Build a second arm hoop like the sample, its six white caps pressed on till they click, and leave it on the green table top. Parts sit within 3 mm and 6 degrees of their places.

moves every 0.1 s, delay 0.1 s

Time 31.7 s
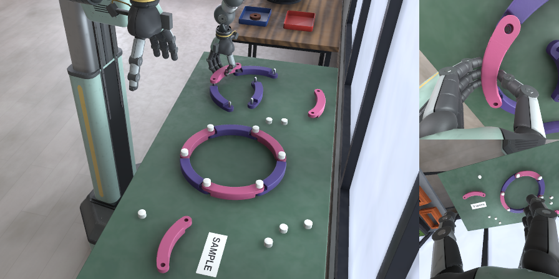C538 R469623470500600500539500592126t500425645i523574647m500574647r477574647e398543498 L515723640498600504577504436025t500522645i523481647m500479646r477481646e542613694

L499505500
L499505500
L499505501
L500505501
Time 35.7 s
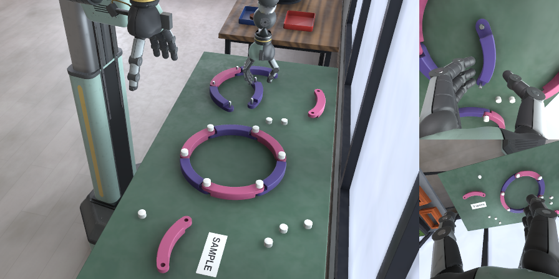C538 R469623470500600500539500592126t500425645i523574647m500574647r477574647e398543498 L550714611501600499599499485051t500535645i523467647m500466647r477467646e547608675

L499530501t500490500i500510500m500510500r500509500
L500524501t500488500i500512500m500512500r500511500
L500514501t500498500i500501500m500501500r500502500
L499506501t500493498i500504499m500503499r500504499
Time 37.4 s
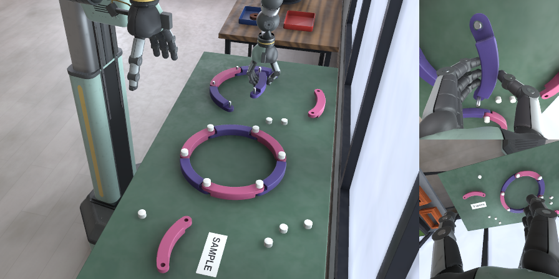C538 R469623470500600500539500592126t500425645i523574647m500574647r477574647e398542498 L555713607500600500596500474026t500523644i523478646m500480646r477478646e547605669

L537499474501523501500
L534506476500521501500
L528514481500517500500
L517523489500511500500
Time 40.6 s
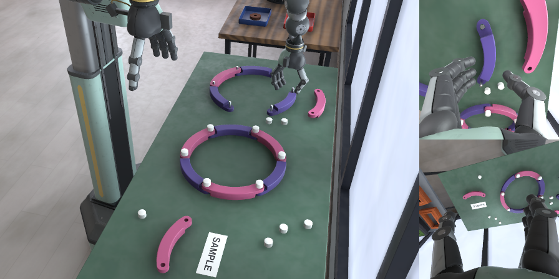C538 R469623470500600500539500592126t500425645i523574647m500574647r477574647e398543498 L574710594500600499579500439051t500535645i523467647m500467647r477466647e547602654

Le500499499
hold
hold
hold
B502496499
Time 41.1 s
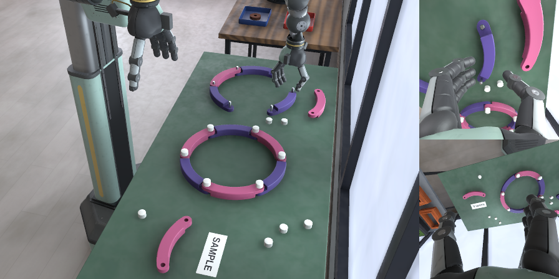C538 R469623469500600500539500592126t500425645i523574647m500574647r477574647e398543498 L574709594500600499579500439051t500535645i523467647m500467647r477466647e547601654

B505488497
B508478495
B511470494
B514463492
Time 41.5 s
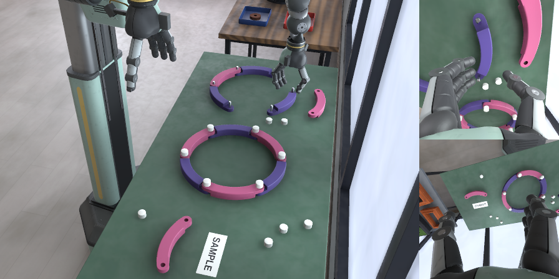C538 R467623463500600500540501592126t500425645i523574647m500574647r477574647e397542489 L574709587500600499578500438051t500535645i523467647m500467647r477466647e547602643

B517456490
B519450488
B521445488
B522442487
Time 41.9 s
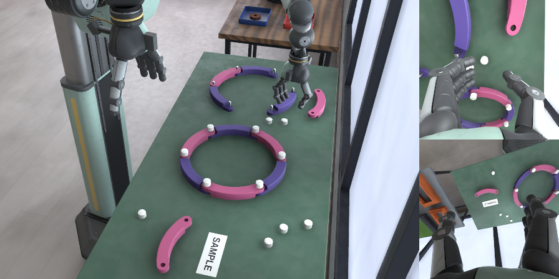C538 R462623439500600500543500590126t500425645i523574647m500574647r477574647e391543467 L572709559500600499576500435051t500535645i523467647m500467647r477466647e547602616

B523437486
B523437486
B524437486
B523438486
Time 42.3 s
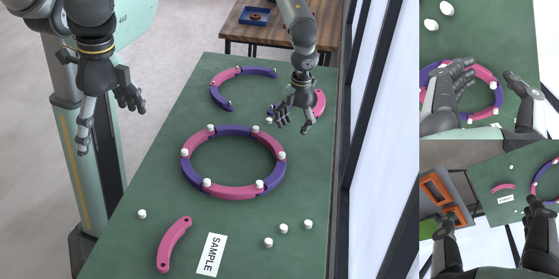C538 R452623408500600500547500588126t500425645i523574647m500574647r477574647e383543439 L568709523500600500574500432051t500535645i523467647m500467647r477466647e546602581

B522440486
B522442487
B520447488
B518452489
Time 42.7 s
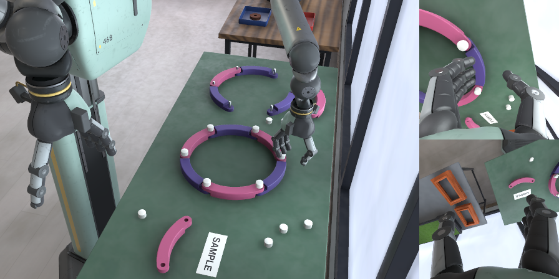C538 R443623379500600500550500586126t500425645i523574647m500574647r477574647e375543413 L563709489500600500571500429051t500535645i523467647m500467647r477466647e543601549

B516459491
B513466492
B510473494
B507482496
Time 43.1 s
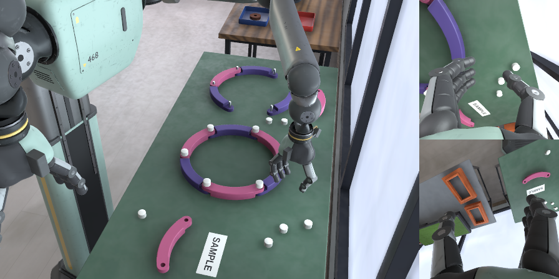C538 R435623360500600500553500585126t500425645i523574647m500574647r477574647e369542398 L559709467500600500569500427051t500535645i523467647m500467647r477466647e541601530

B504491498
hold
hold
hold
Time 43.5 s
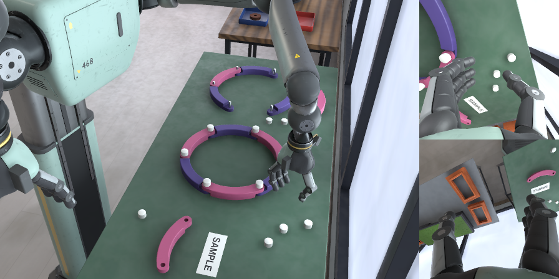C538 R434623356500600500553500585126t500425645i523574647m500574647r477574647e369542396 L558709463500600500568500427051t500535645i523467647m500467647r477466647e541601527

hold
hold
L493499497500499500500
L484498496500497500500
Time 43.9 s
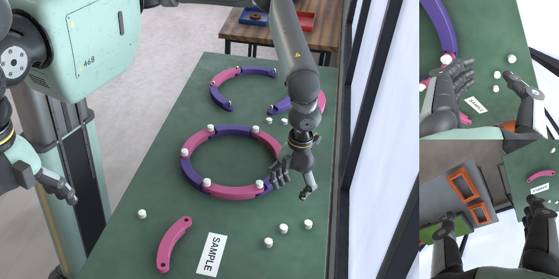C538 R434623356500600500553500585126t500425645i523574647m500574647r477574647e369543396 L558709463500600499569500427051t500535645i523467647m500467647r477466647e540602526

L471496493500495500500
L458495488500493500500
L447496483500491500500
L441497480500490500500
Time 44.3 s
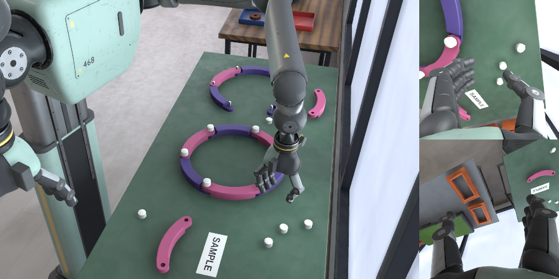C538 R434623357500600500553500585126t500425645i523574647m500574647r477574647e369543396 L543708458500600500575500434051t500535645i523467647m500467647r477466647e539602523

L437499479500490500500
L439501479500489500500
L440503480500489500500e484508465
R500498503 L438504480500489500500
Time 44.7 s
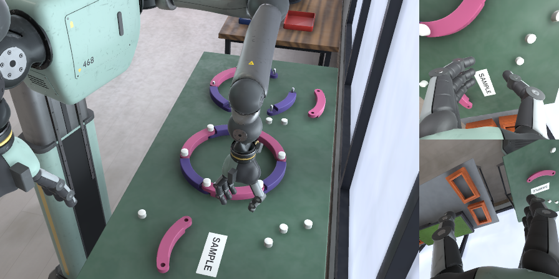C538 R434623356500600500553500585126t500425645i523574647m500574647r477574647e369542396 L516708448500600500584500446051t500535645i523467647m500467647r477466647e534606510

L438505480500490500500e475508459
L439507480500490501500e472504460
L445508482500490501500e472506465
L454508486500492500500e474511471
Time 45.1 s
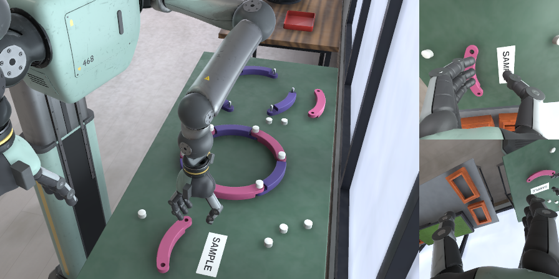C538 R434623357500600500553500585126t500425645i523574647m500574647r477574647e369543396 L489711438500600500592500460051t500535645i523467647m500467647r477466647e522609493

L468505490500494500500
L481504495
L491501498
L497500500499499500500
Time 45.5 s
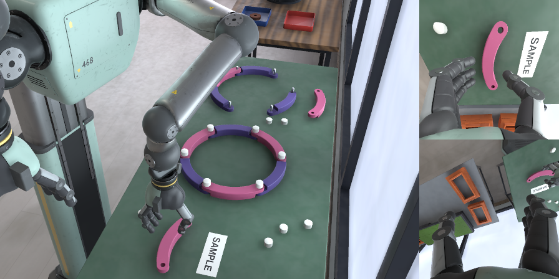C538 R434623357500600500553500585126t500425645i523574647m500574647r477574647e369542396 L477713434500600501594500467051t500535645i523467647m500467647r477466647e516612487

hold
L500499502
L500501502t500498500i500502500m500502500r500502500
L500513501t500494500i500505500m500505500r500505500
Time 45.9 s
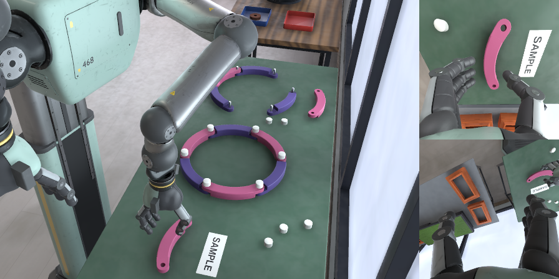C538 R434623357500600500553500585126t500425645i523574647m500574647r477574647e369542396 L477713433500600500595500468051t500535645i523467647m500467647r477466647e516612487

L500526501t500491500i500509500m500509500r500509500
L499529501t500489500i500511500m500511500r500511500
L499524501500500500500t500488500i500512500m500512500r500512500
L500515502t500497499i500501500m500501500r500501500
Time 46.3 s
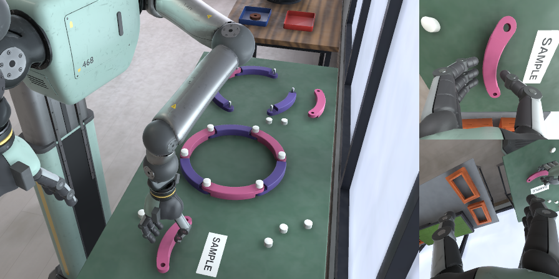C538 R434623357500600500553500585126t500425645i523574647m500574647r477574647e369542396 L477724433500600500595500468034t500527645i523475647m500475647r477475647e514619486

L500507501t500492498i500503499m500503499r500503499
Lt500488496i500504498m500506498r500504498
Lt500484494i500508497m500509497r500508497
Lt500486495i500507498r500507498
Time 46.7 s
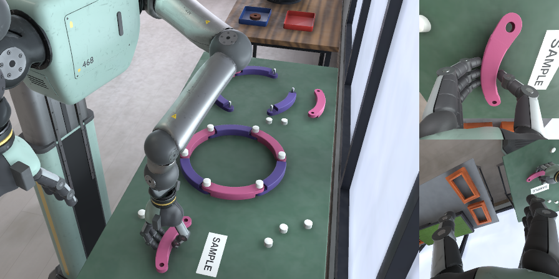C538 R434623357500600500553500585126t500425645i523574647m500574647r477574647e369542396 L477727433500600500595500468026t500521644i523479646m500478647r477479646e514620486

Lt500486495i500508498m500510497r500508498
hold
L500498502
L500492502
L500484502
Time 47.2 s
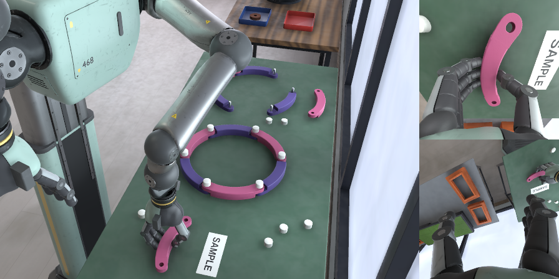C538 R434623357500600500553500585126t500425645i523574647m500574647r477574647e369542396 L477726433500600500595500468025t500521644i523480646m500478646r477479646e514620486

L502473505500499500500
L504466511500496500500
L509471524500492500500e519480516
L515480536500488500500e523476522
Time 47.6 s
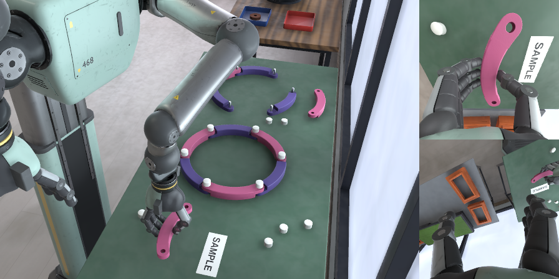C538 R434623356500600500553500585126t500425645i523574647m500574647r477574647e369542396 L479714439500600500597500474025t500521644i523480646m500478646r477479646e520612491

L520488547500485500500e528482532
L523492556500482501500e533491544
L524494558500480501500
L525494558501480500500
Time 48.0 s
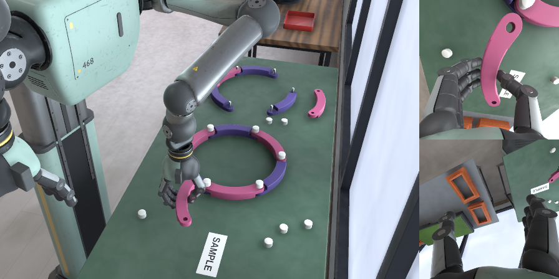C538 R434623357500600500553500585126t500425645i523574647m500574647r477574647e369543396 L489710461500600500600500500025t500521644i523480646m500478646r477479646e534607509

L524495558501480500500
L524496558500480500500
L524497558500480500500e516495564
L524497560501480501500e510493568
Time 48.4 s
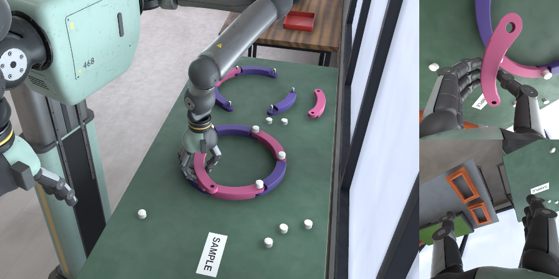C538 R434623357500600500553500585126t500425645i523574647m500574647r477574647e369543396 L499708486500600500595501531025t500521644i523480646m500478646r477479646e543606536

L524498559500480501500
L524499557500480500500
L525499559501480500500
L524500557500480500500
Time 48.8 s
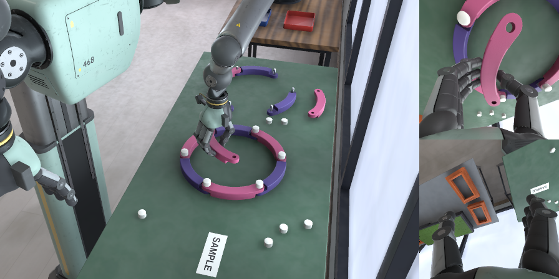C538 R434623357500600500553500585126t500425645i523574647m500574647r477574647e369543395 L510708512499600500581501558025t500521644i523480646m500478646r477479646e542605570

L524501558500480500500
L524502558500480500500
L524502558500480500500
L525503559501480500500
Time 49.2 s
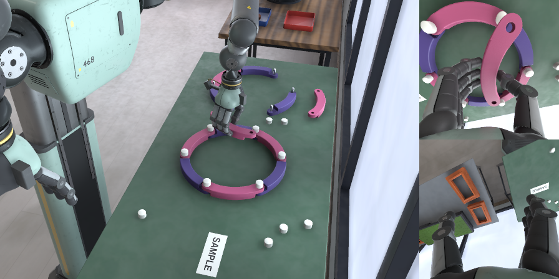C538 R434623357500600500553500585126t500425645i523574647m500574647r477574647e369542395 L520709537498600499560502580025t500521644i523480646m500478646r477479646e525607605

L525504558501480500500
L525504558500480500500
L524505557500480500500
L523506554500481500500
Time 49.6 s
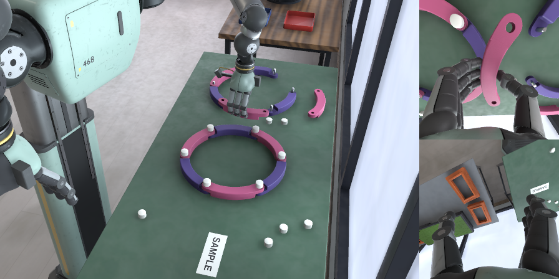C538 R434623357500600500553500585126t500425645i523574647m500574647r477574647e369542395 L531711563498600498533502594025t500521644i523480646m500478646r477479646e504609624

L519512545500484500500e475503514
L514517533500488499500e486504507
L508517520501493499500e496503502
L503512509501497500500
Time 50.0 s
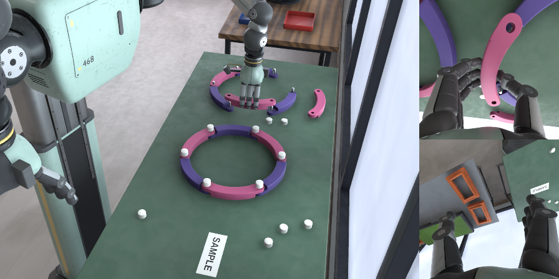C538 R434623357500600500553500585126t500425645i523574647m500574647r477574647e369542395 L538718579499600498515502599025t500521644i523480646m500478646r477479646e496610628

L501506502
hold
L498499500500500499500
hold
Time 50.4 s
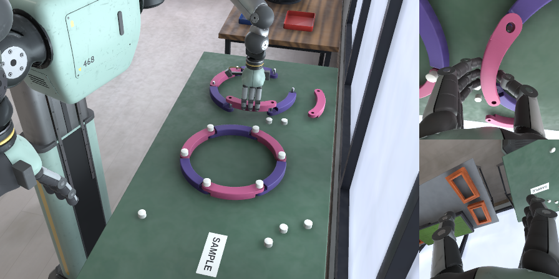C538 R434623357500600500553500585126t500425645i523574647m500574647r477574647e369542395 L538720579499600498514502599025t500521644i523480646m500478646r477479646e497610627

hold
hold
hold
L500498499
hold
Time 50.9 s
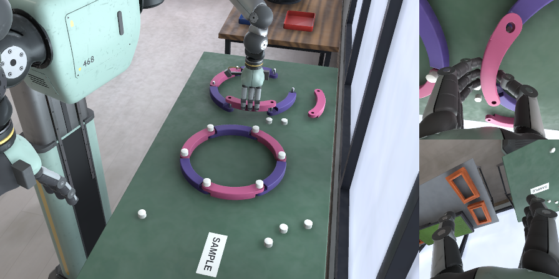C538 R434623357500600500553500585126t500425645i523574647m500574647r477574647e369542395 L538720579499600498514502599025t500521644i523480646m500478646r477479646e497610628

hold
hold
L499500501500499500500
L500501503501498500500
L500502504502498500500
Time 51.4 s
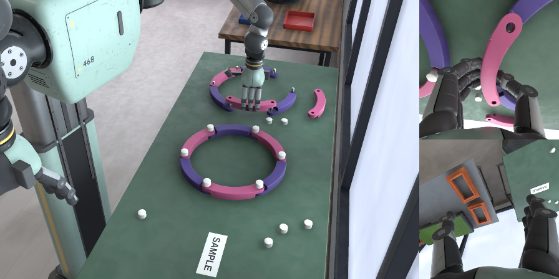C538 R434623357500600500553500585126t500425645i523574647m500574647r477574647e369542395 L538720579499600498513502599025t500521644i523480646m500478646r477479646e497610627

L500503503
L500504501
L499504500
L499504500
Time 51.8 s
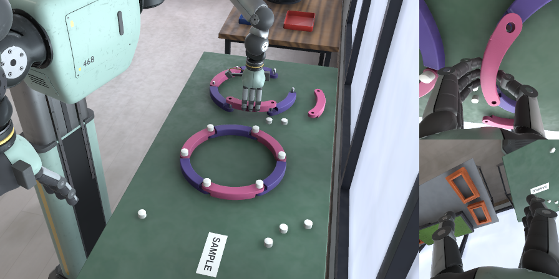C538 R434623357500600500553500585126t500425645i523574647m500574647r477574647e369542395 L539722580499600500512500599025t500521644i523480646m500478646r477479646e499610627

L499504500
L499505500
L499505500
L499504500
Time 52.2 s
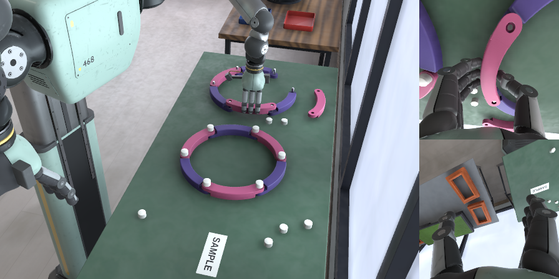C538 R434623357500600500553500585126t500425645i523574647m500574647r477574647e369542395 L539724580499600500512500599025t500521644i523480646m500478646r477479646e500610626

L499504499
L499505499
L499503500
hold
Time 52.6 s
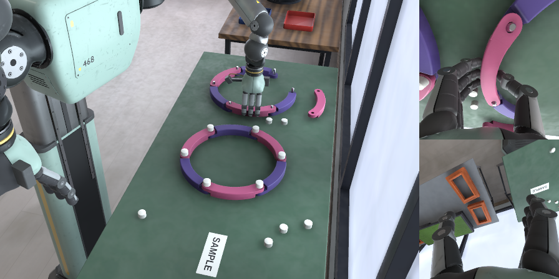C538 R434623357500600500553500585126t500425645i523574647m500574647r477574647e369542395 L539727580499600500512500599025t500521644i523480646m500478646r477479646e501610625

hold
L498500500t500491498i500505499m500506499r500505499
Lt500498500i500501500m500502500r500501500
Lt500501500i500499500m500499500r500499500
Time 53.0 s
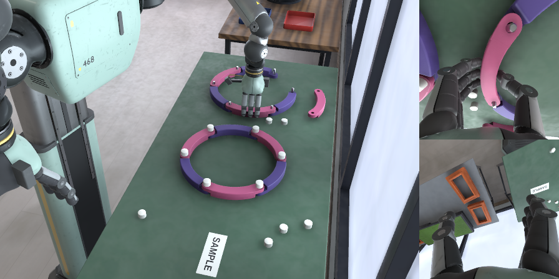C538 R434623357500600500553500585126t500425645i523574647m500574647r477574647e369542395 L538727580499600500512500599027t500522645i523479646m500478647r477479646e501610625

hold
Li500499500m500499500r500499500
L500499501t500501500i500499500m500499500r500499500
L500493501t500504500i500496500m500496500r500496500
L500484501500499500500t500509500i500493500m500492500r500492500
L503473501500497500500t500513500i500489500m500490500r500489500
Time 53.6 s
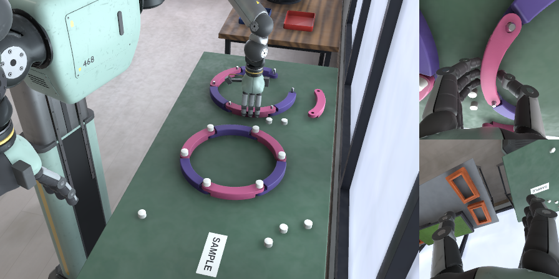C538 R434623357500600500553500585126t500425645i523574647m500574647r477574647e369542395 L539725580499600500512500599032t500524645i523476646m500475647r477476646e500610626

L509467502500493500500t500510500m500493500
L523471504500486500500
L536480506500478500500
L549489507500470500500
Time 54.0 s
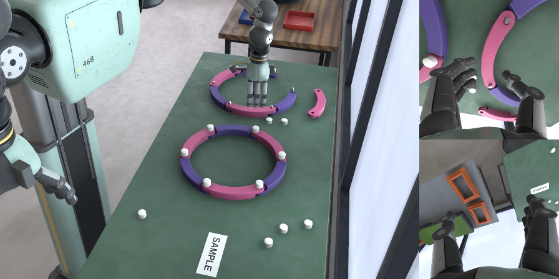C538 R434623357500600500553500585126t500425645i523574647m500574647r477574647e369542395 L546713582499600499496501600050t500534645i523467646m500467647r477467646e500609626

L557494509500465500500
L559497509500464500500
L559499509501463500500
L560500510501462500500
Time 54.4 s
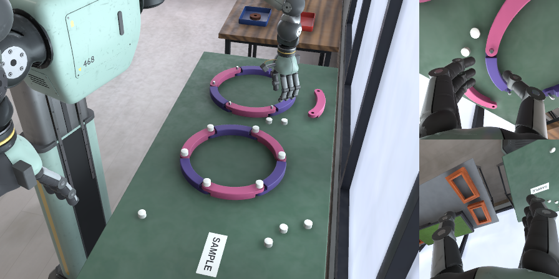C538 R435623357500600500553500585126t500425645i523574647m500574647r477574647e369542395 L571711586499600499446500584051t500535645i523466646m500467647r477466646e515608615

L558502510500464500500
L553504509500467499500
L544505507501472499500
L531503506501480499500
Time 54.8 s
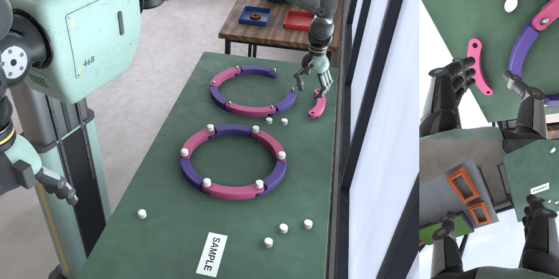C538 R435623357500600500553500585126t500425645i523574647m500574647r477574647e369542395 L596712590499600499411500546051t500535645i523466646m500467647r477466646e531611596

L519501504501488499500
L508500503501494499500
hold
hold
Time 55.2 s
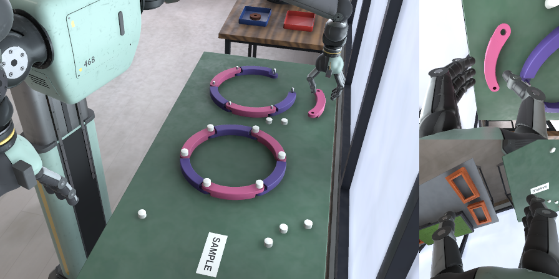C538 R434623357500600500553500585126t500425645i523574647m500574647r477574647e369542396 L604713591500600500405500530051t500535645i523466646m500467647r477466646e535613589

hold
hold
hold
L499513501t500497500i500503500m500503500r500503500
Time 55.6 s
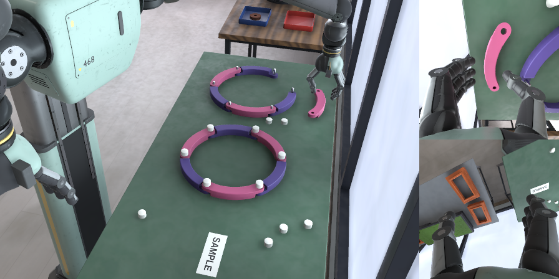C538 R434623357500600500553500585126t500425645i523574647m500574647r477574647e369542396 L604713591500600500405500530051t500535645i523466646m500467647r477466646e534613589

L499527502t500494500i500506500m500507500r500506500
L499529502t500490500i500510500m500510500r500510500
L499523501500500500500t500488500i500511500m500512500r500511500
L499514500t500488500i500512500m500512500r500511500
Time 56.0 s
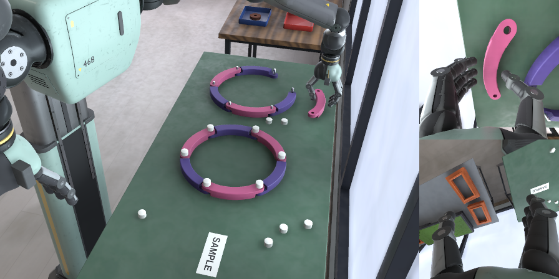C538 R434623357500600500553500585126t500425645i523574647m500574647r477574647e369542396 L604724592500600500405500531038t500529645i523473646m500474647r477473646e536621583

L499506500t500498500i500501500m500502500r500501500
L498501500t500495498i500501499m500502498r500501499
Lt500490496i500502498m500505497r500502498
Lt500487495i500506498m500508497r500505498
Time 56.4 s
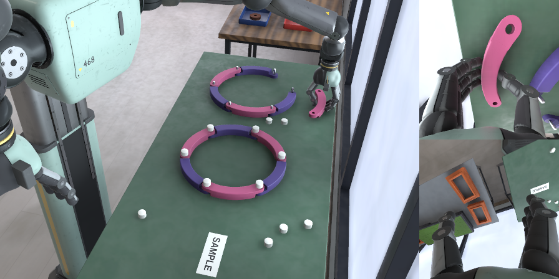C538 R434623357500600500553500585126t500425645i523574647m500574647r477574647e369542396 L604727592500600500405500531028t500523644i523478646m500478646r477478646e536622582

hold
Lt500488496i500507499m500510498r500506499
L499497500t500488496
L499491500r500506499
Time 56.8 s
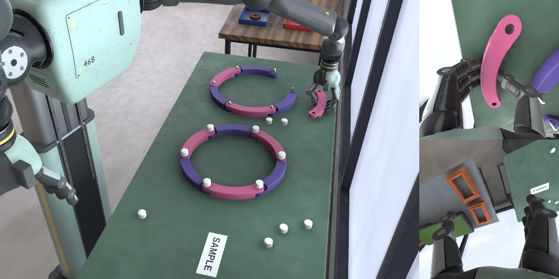C538 R434623357500600500553500585126t500425645i523574647m500574647r477574647e369542396 L604727592500600500405500531025t500521644i523480646m500479646r477480645e536622582

L498483500t500487496m500510497r500506499
L496472504500498500500e497479515
L493465509500496500500
L485469520500490500500
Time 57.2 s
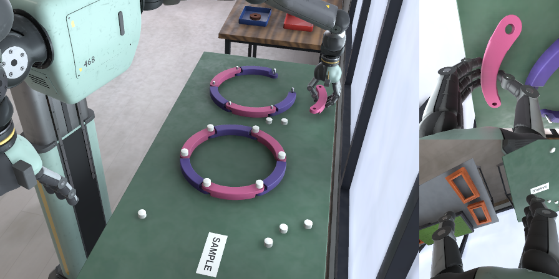C538 R435623357500600500553500585126t500425645i523574647m500574647r477574647e369542396 L603718593500600500404500529025t500522644i523480646m500479646r477480646e534614589

L478479531499485499500
L472488542499480499500
L469495549500476499500
L467500551500475499500
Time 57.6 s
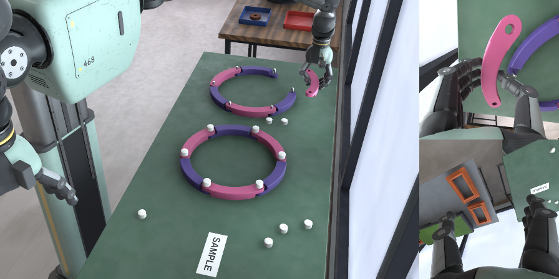C538 R434623357500600500553500585126t500425645i523574647m500574647r477574647e369542395 L593711608501600500400501504025t500522644i523480646m500479646r477480646e522610607

L467503549500476499500
L473510540500480500500
L479516531500484500500
L488517517500491500500
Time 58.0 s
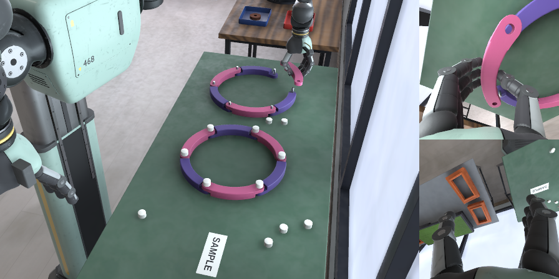C538 R434623357500600500553500585126t500425645i523574647m500574647r477574647e369542395 L581714628502600501405502470025t500522644i523480646m500479646r477480646e513610617

L493513508500496500500
L497506502
hold
L498498499
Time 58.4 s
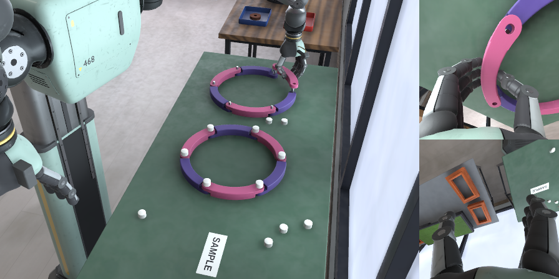C538 R435623357500600500553500585126t500425645i523574647m500574647r477574647e369542395 L579719631502600501407502465025t500522644i523480646m500479646r477480646e513611617

hold
L499499500
L498500501500499500500
L497502502
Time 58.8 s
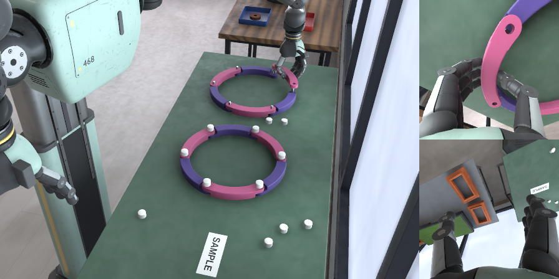C538 R434623357500600500553500585126t500425645i523574647m500574647r477574647e369542395 L578719631503600501407503464025t500522644i523480646m500479646r477480646e513611617

L497503501
L498503500
L498503499
L498504499i500507498r500507498
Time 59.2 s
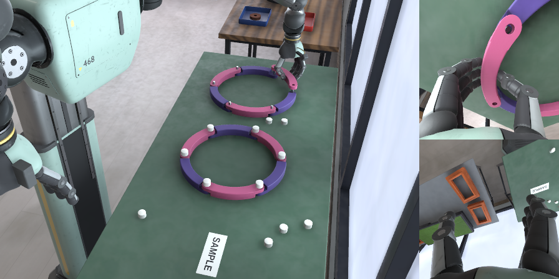C538 R434623357500600500553500585126t500425645i523574647m500574647r477574647e369542395 L578721632502600501407502464025t500522644i523480646m500479646r477480646e513612617

L499505499
L499504500
L499504500
L499504500
